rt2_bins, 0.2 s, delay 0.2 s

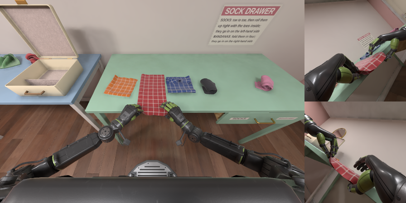R 444 -71 180, 65 59 -48, 36 32 88, 56, tips 15 12 124, 21 82 125, 4 82 125, -13 82 122, -28 85 109. L 432 71 195, 60 -46 -66, -52 41 -75, 0, tips 16 -38 126, 23 -52 126, 4 -52 126, -13 -47 122, -28 -49 109. Base. Head 0 52. Camera 96 0 721, 62 0 -79, 0 -100 0

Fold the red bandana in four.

0 125 129 131 125 133 126 129 128 131 128 128 125 128 128 127 128 128 128 128 128 128 128 128 128 128 128 128 128 255 128 128 128 128 128 128 128 128 128 128 128 128 128 128 128 128 128 128 128 128
